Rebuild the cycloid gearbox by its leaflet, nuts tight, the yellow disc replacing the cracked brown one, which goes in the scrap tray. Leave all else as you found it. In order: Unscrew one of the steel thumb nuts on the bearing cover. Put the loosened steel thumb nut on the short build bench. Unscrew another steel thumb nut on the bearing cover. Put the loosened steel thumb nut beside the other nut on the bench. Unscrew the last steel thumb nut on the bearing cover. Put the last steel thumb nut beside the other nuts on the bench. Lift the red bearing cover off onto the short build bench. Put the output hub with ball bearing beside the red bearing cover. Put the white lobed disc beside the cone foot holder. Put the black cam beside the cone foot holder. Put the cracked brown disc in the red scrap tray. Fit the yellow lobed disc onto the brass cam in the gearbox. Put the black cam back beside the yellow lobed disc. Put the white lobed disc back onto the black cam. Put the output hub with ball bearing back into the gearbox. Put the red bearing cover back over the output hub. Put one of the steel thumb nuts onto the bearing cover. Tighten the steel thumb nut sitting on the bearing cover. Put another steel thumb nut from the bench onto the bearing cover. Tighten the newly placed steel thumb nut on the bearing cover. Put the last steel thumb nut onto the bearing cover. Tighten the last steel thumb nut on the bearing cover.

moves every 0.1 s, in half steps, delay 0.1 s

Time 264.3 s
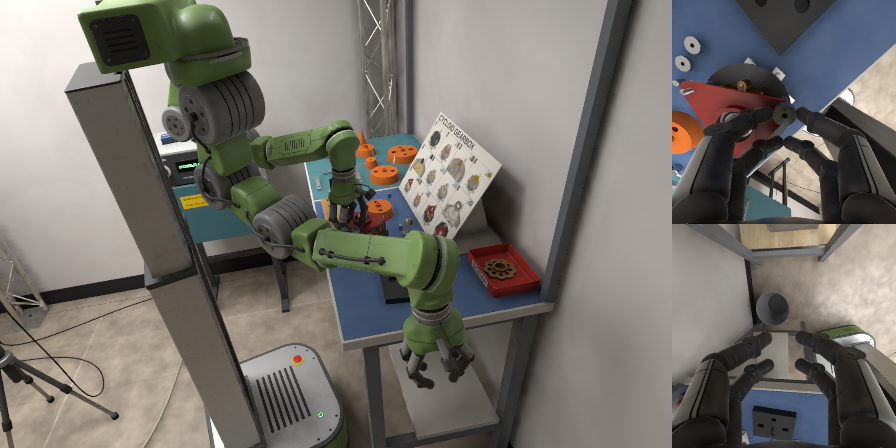C534 R529658362510599503402510483025t518480646i518521647m482521647r482480647e465608409 L491661481500600500440500420024t519520647i518480647m482492643r482508643e421608511

L510498485500392500500t500503500i500497500m500497500r500503500
L510500490500386500500t500501500i500499500m500493501r500508501
L511498496500386500500m500491502r500509502
L510498500500386500500m500491503r500509503
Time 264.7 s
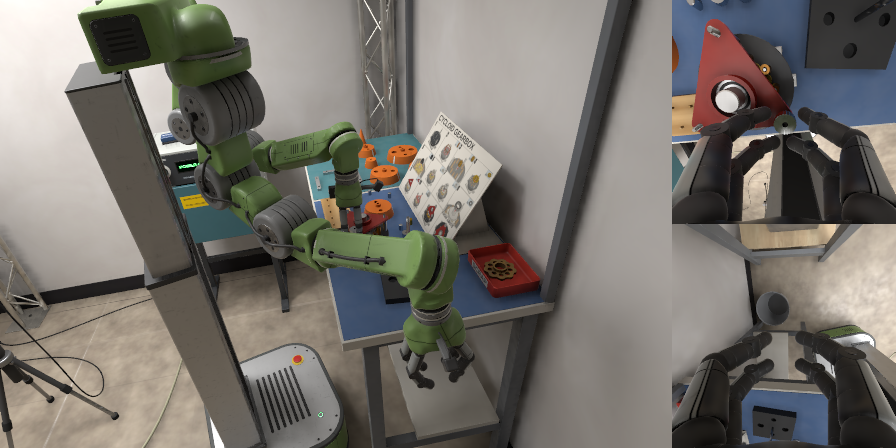C534 R529658362510599503402510483025t518480646i518521647m482521647r482480647e465608409 L494661478500600500525500403028t519522647i518478647m482486644r482515644e424612509

L506498502498388499500r500506502
L500498503500388500500m500496501r500504501
L497498500500386500500
L497500500500386500500
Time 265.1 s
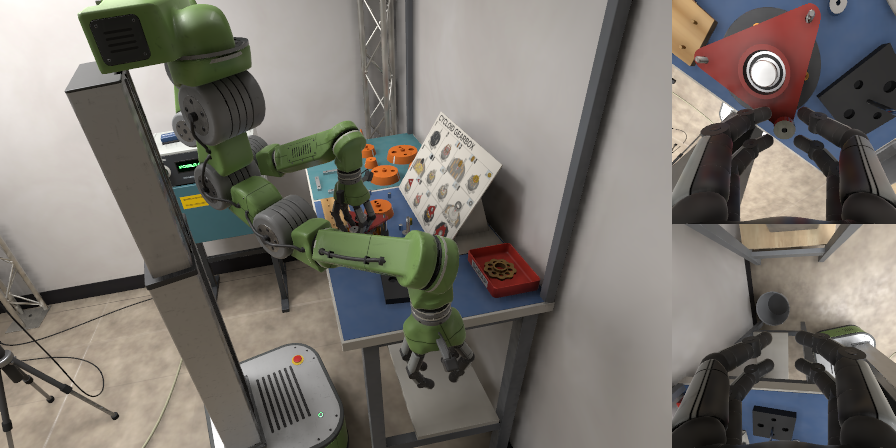C534 R529658362510599503402510483025t518480646i518521647m482521647r482480647e465608409 L495660478500600500583500444028t519522647i518478647m482480646r482520646e426615508

L497500500500388500500
L499498502500388500500
L497500500500386500500
L497500500500386500500
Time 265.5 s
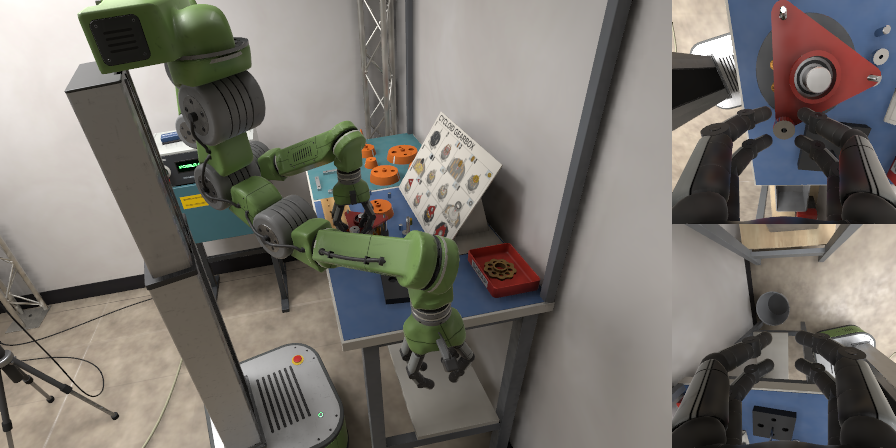C534 R529658362510599503402510483025t518480646i518521647m482521647r482480647e465608409 L495660478500600500597500524028t519522647i518478647m482479646r482521646e427619508

L497500500500386500500e505510497
Re501502498 L499498502500388500500e504498498
L497498503500388500500
L496498502500388500500
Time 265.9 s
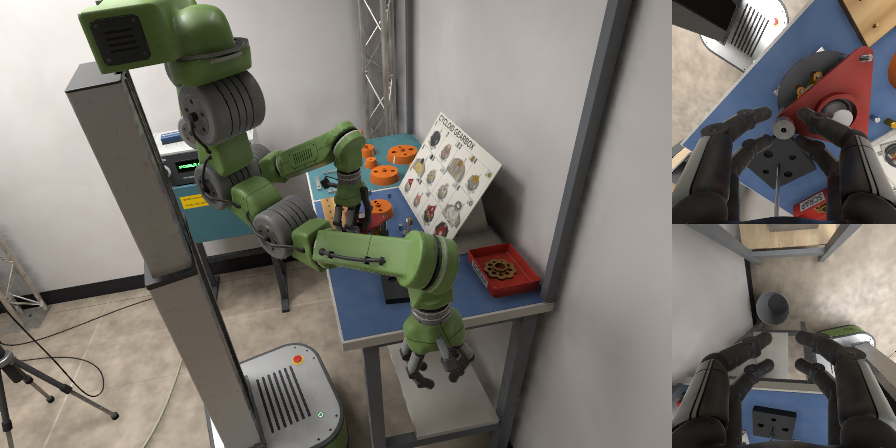C534 R529658362510599503402510483025t518480646i518521647m482521647r482480647e465609409 L495660478500600500538500593028t519522647i518478647m482479646r482521646e427621507

L497500500500386500500
L497500500500386500500
L499498502500386500500
L499498502500388500500
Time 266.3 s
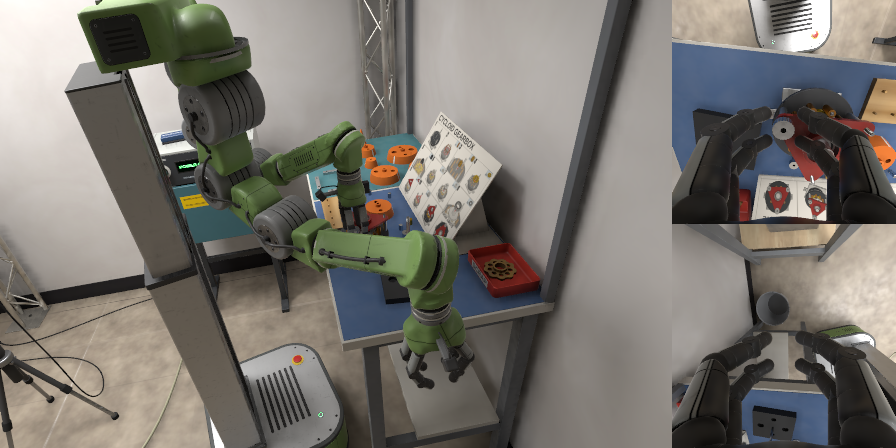C534 R529658362510599503402510483025t518480646i518521647m482521647r482480647e465609409 L495661478500600500466500594028t519522647i518478647m482479646r482521646e428624507

L497498500500388500500
L497498500500388500500
L497500500500386500500
L497500500498386499500
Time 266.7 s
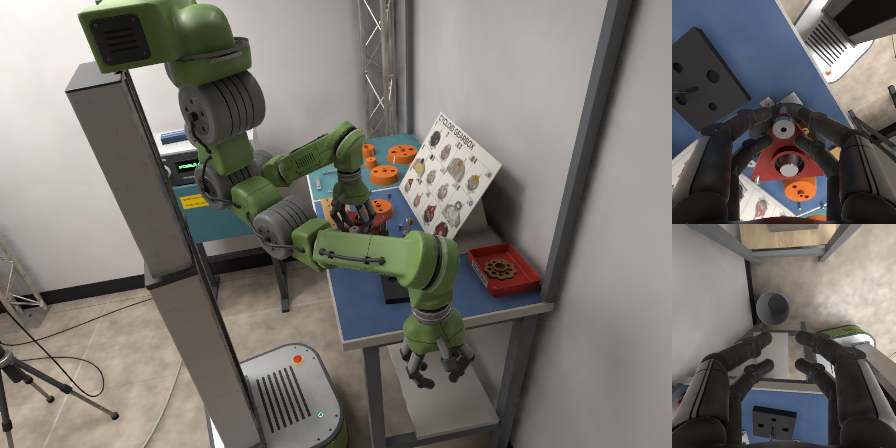C534 R529658362510599503402510483025t518480646i518521647m482521647r482480647e465609409 L495661478499600501404499529028t519522647i518478647m482479646r482521646e429626507

L497498500498386499500
L499498502500396500500
L497500503500434500500
L496498502500474500500
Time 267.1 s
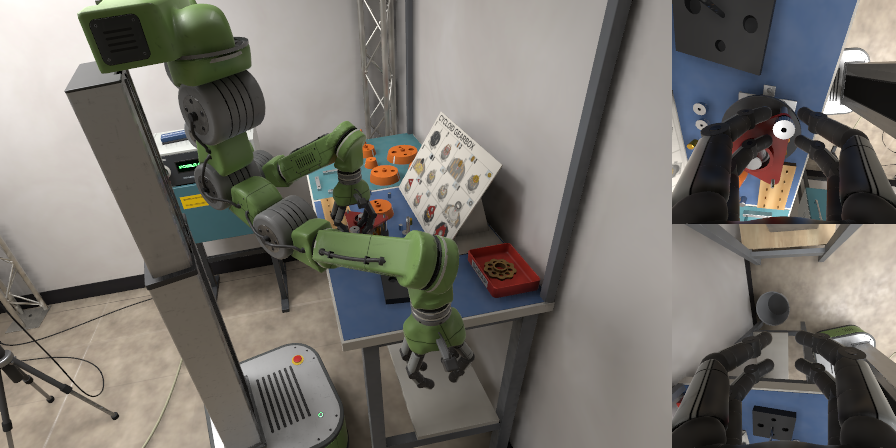C534 R529658362510599503402510483025t518480646i518521647m482521647r482480647e465609409 L495661478499600500407500463028t519522647i518478647m482479646r482521646e429626507

L497498500
hold
Lt500497500i500503500m500502500r500498500
L497498500498504499500t500495500i500505500m500504500r500496500
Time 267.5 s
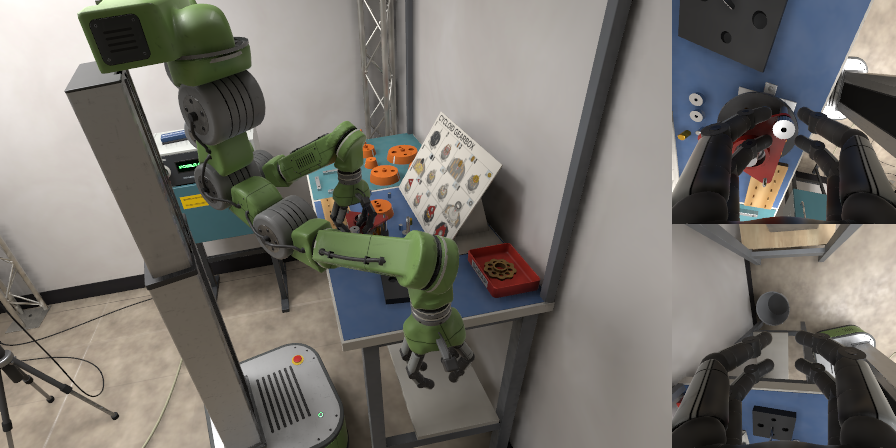C534 R529658362510599503402510483025t518480646i518521647m482521647r482480647e465609409 L495661478499600500409499458027t519521647i518479647m482479646r482521646e429625507

L497500500500506497500t500495500i500505500
L497500503501506498500t500495500i500505500m500504500r500496500
L499498502500504500500t500495500i500505500m500504500r500496500
L497498500500504500500t500495500i500505500m500504500r500496500
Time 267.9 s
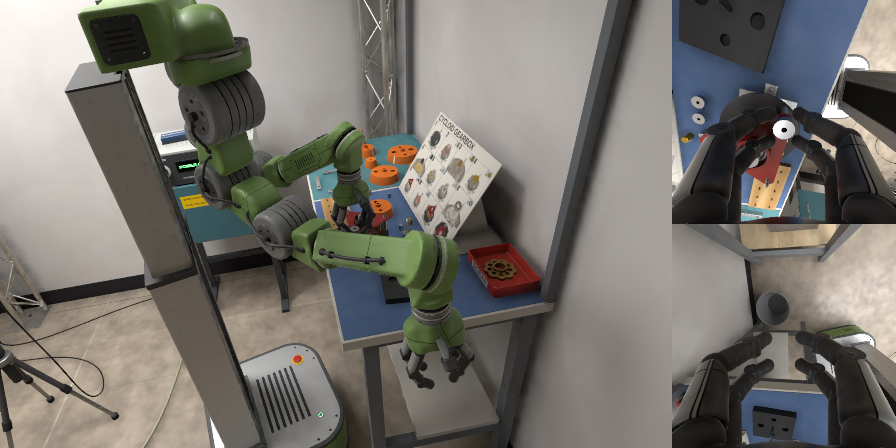C534 R529658362510599503402510483025t518480646i518521647m482521647r482480647e465609409 L495661478500600500408500462014t519515647i518485647m482484646r482516646e429626507

L497498500500506500500t500495500i500505500m500504500r500496500
L497500500500506500500t500495500i500505500m500504500r500496500
L497500500500506500500t500495500i500505500m500504500r500496500
L496498502500506500500t500495500i500505500m500504500r500496500
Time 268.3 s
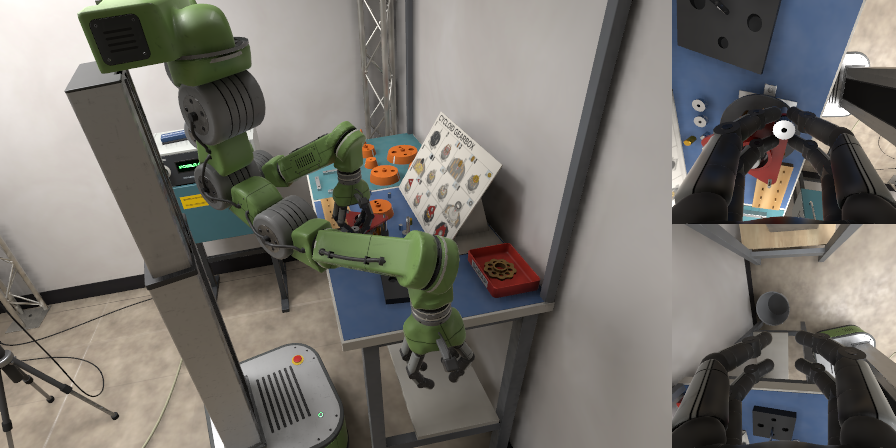C534 R529658362510599503402510483025t518480646i518521647m482521647r482480647e465609409 L495661478500600500406500465003t519509647i518490647m482488646r482512646e429626507

L497498503500506500500t500496500i500505500m500504500r500496500
L499500502500504500500i500504500m500504501r500496501
L497500500500512500500m500504500r500495500
L496500502500550500500m500505500
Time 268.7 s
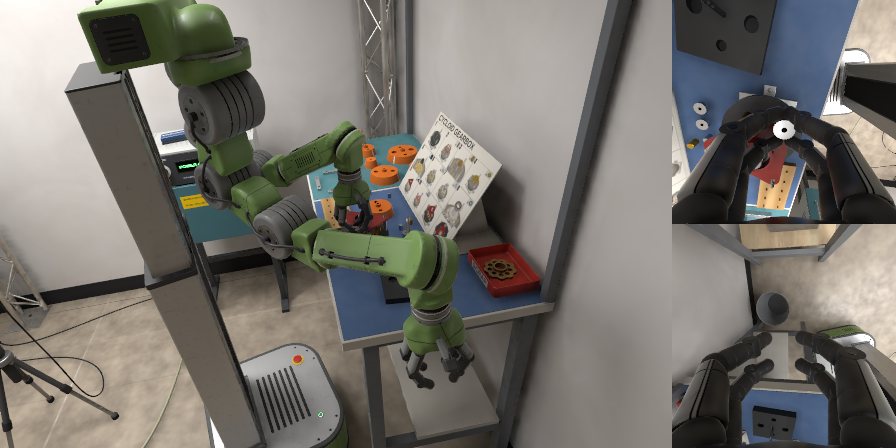C534 R529658362510599503402510483025t518480646i518521647m482521647r482480647e465609409 L495661478500600500405500469000t519506647i518493648m482492647r482508647e429625507

L496500502500590500500t499495498i500507497m500504498r500495498
L499498502500608500500t499491496i500514494m500509495r500490495
L497498500500612500500t500490495i500516492m500511494r500487493
L497498500498614499500t500490495i500517492m500512494r500487493
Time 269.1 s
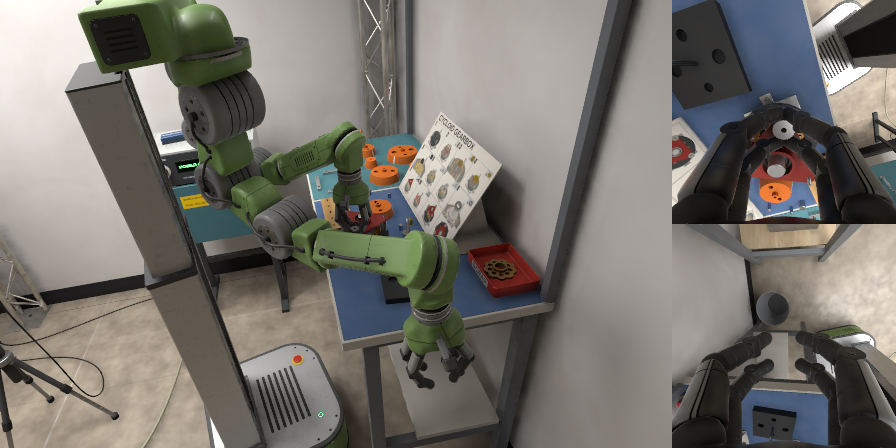C534 R529658362510599503402510483025t518480646i518521647m482521647r482480647e465609409 L495661478500600500409500542000t519505647i518493648m482494646r482506646e428623507

L497498500498614499500t500490495
L499498502500614500500
L497498500500612500500
L497498500500612500500
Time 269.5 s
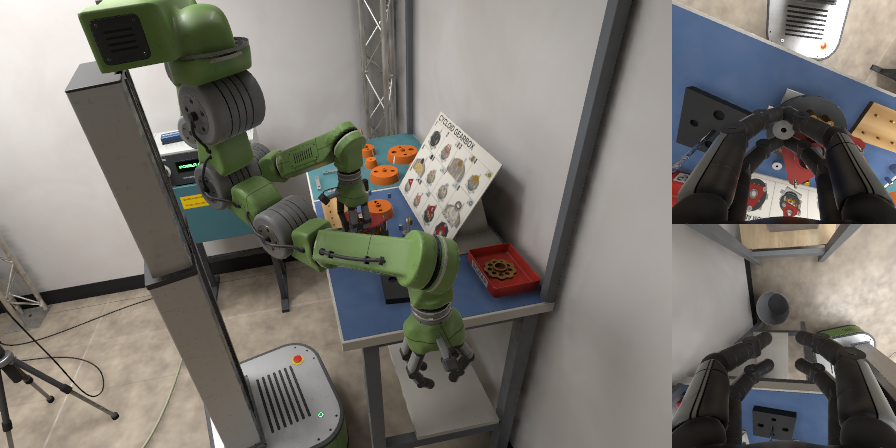C534 R529658362510599503402510483025t518480646i518521647m482521647r482480647e465609409 L495661478500600500461500592000t519504647i518494647m482495646r482506646e427621507

L497498500500614500500
L496498502500614500500
L497498500500614500500
L497498500500612500500
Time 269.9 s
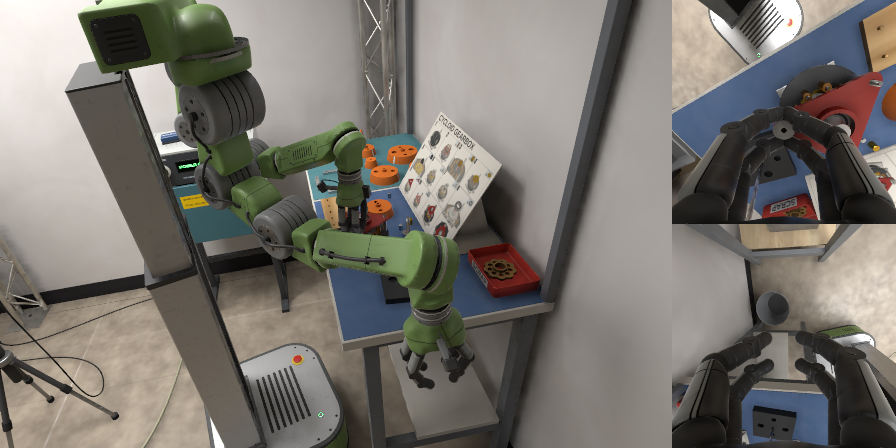C534 R529658362510599503402510483025t518480646i518521647m482521647r482480647e465609409 L495661478499600500551500586000t519504647i518494647m482495646r482506646e426616508

L496498502498612499500
L496498502498614499500
L499498502501614498500
L497500500501614498500
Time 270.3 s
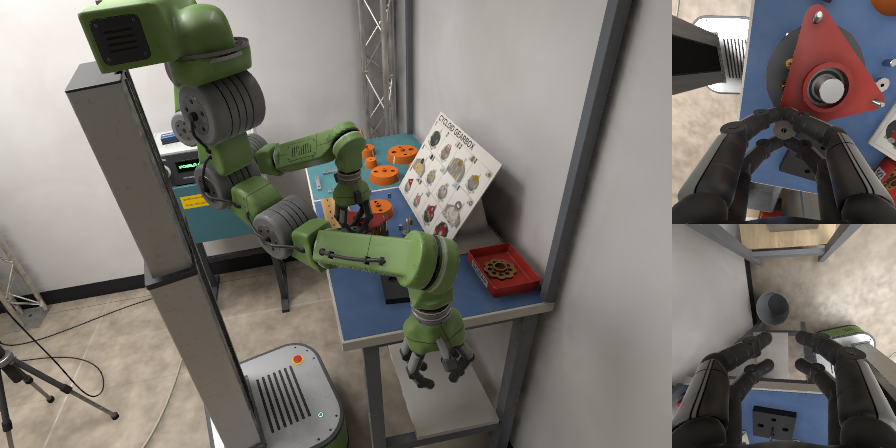C534 R529658362510599503402510483025t518480646i518521647m482521647r482480647e465609409 L495661478500600500598500520000t519504647i518494647m482495646r482506646e425613508

L496498502500612500500
L496498502500614500500
L499498502498614499500
L499498502498614499500
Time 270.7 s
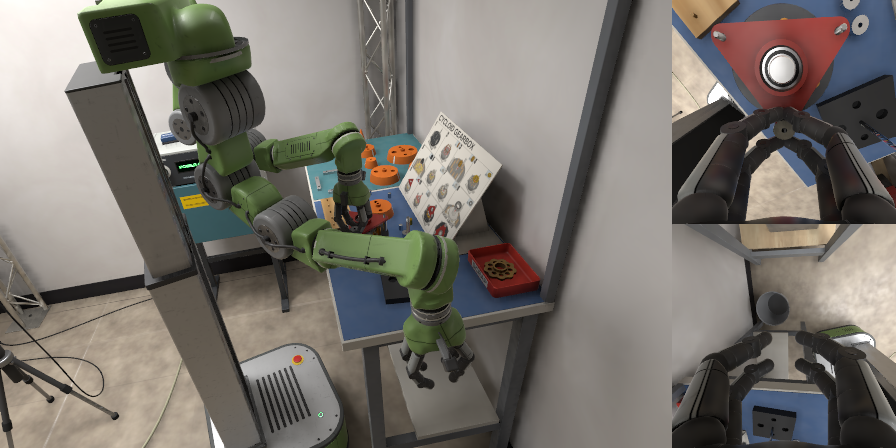C534 R529658362510599503402510483025t518480646i518521647m482521647r482480647e465609409 L495661478500600500581500441000t519504647i518494647m482495646r482506646e425609508

L496498502500612500500
L497498500500612500500
L499500502500614500500
Re501498498 L499500502500614500500e500500500
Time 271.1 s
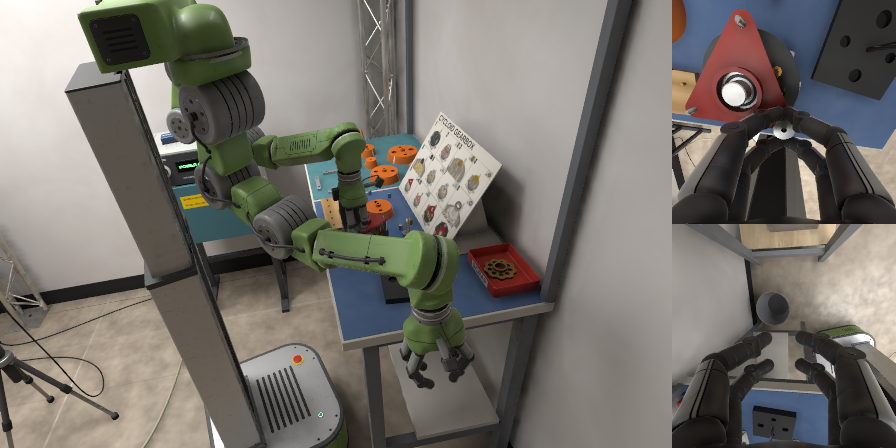C534 R529658362510599503402510483025t518480646i518521647m482521647r482480647e465609409 L495661478500600500511500401000t519504647i518494647m482495646r482506646e424606509

L497498500498614499500
L497498500498612499500e500498500
L499500502500604500500
Re500498500 L497500500500568500500e501500498
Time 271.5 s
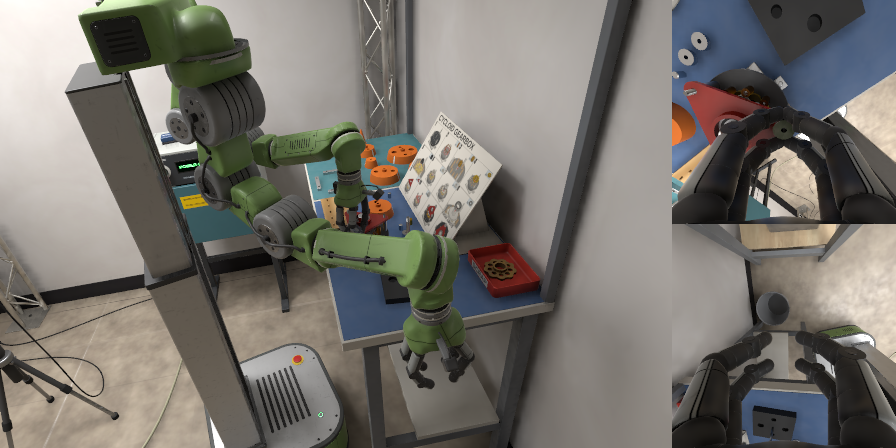C534 R529658362510599503402510483025t518480646i518521647m482521647r482480647e465608409 L495661478500600500442500418000t519504647i518494647m482495646r482506646e424606509

L497498500
hold
hold
L497498500500498500500r500488494
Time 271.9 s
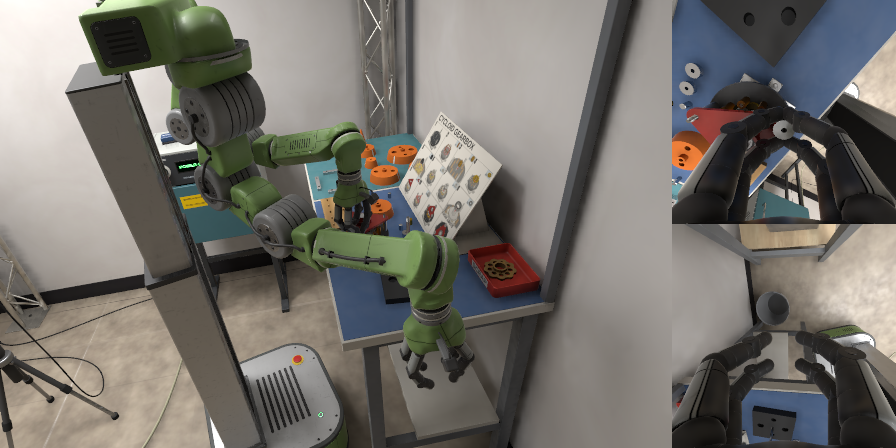C534 R529658362510600503402510483025t518480646i518521647m482521647r482480647e465608409 L495661478500600500427500432000t519504647i518494647m482495646r482506646e424606509

L497498500500488500500t499495497i500510495m500506497r500493497
L497500500500450500500t499504499i500500498m500497500r500502499
L497498500500410500500t500510500i500492499m500491501r500508501
L497498500500388500500i500491500r500509501
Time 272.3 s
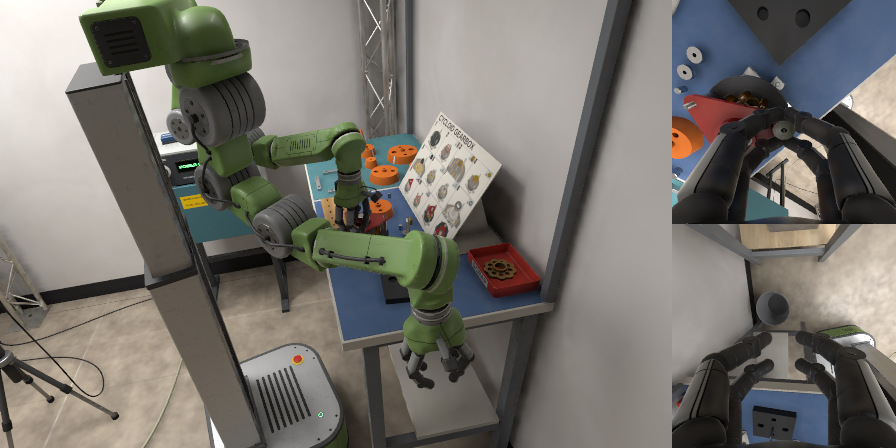C534 R529658362510599503402510483025t518480646i518521647m482521647r482480647e465608409 L495661478500600500455500411000t518509646i518493646m482491646r482508646e425607509

L497498503501386498500i500491500m500494500r500508501
L497500503500386500500t500502500i500496500m500497500r500504500
L497500500500384500500r500501500
L497500500500384500500
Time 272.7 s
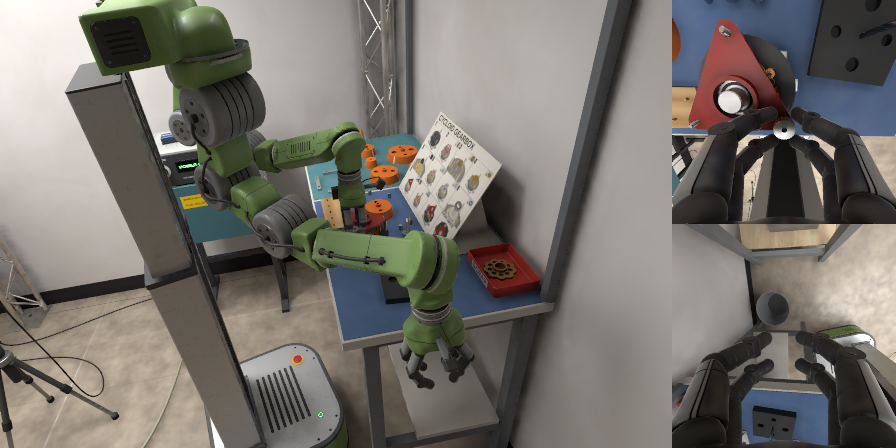C534 R529658362510599503402510483025t518480646i518521647m482521647r482480647e465608409 L495661478500600500537500407014t519515647i518485646m482485646r482515646e425611508

L497498500500386500500
L497498500500386500500
L499500502500384500500
L497500500500384500500
